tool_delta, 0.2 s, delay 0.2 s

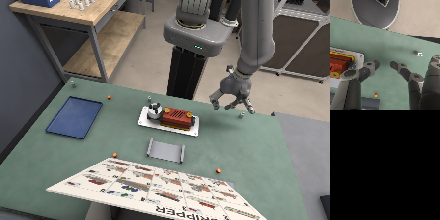R 308 539 437, 1 100 0, 100 -1 0, 27, tips 0 -26 175, 30 122 160, 0 24 178, -30 122 159. Base. Camera 641, 7 80 59, 100 -9 0

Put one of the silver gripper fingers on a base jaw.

R513599521500500512501t500499500i500504497m500500500r500504496 B500500500
